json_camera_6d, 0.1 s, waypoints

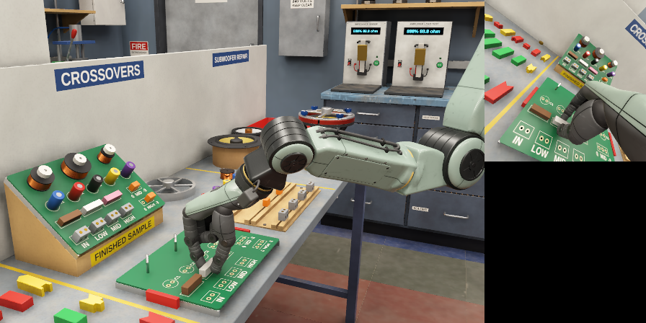R -59 176 803, -4 95 30, -87 -19 46, 1, tips 19 42 149, 21 71 151, 8 54 76, -13 52 67. Base. Camera 1279, 0 -96 -28
{"arm": {"position": [-0.059, 0.176, 0.803], "rotation": [-0.498, 0.238, -0.834, -0.866, -0.186, 0.464], "gripper": 0.001, "thumb": [0.019, 0.042, 0.149], "index": [0.021, 0.071, 0.151], "middle": [0.008, 0.054, 0.076], "ring": [-0.013, 0.052, 0.067]}, "base": [0.000, 0.000, 0.000]}

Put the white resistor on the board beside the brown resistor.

{"arm": {"position": [-0.059, 0.172, 0.802], "rotation": [-0.497, 0.239, -0.834, -0.866, -0.186, 0.463], "gripper": 0.004, "thumb": [0.019, 0.040, 0.149], "index": [0.021, 0.073, 0.150], "middle": [0.008, 0.054, 0.076], "ring": [-0.013, 0.051, 0.068]}, "base": [0.000, 0.000, 0.000]}
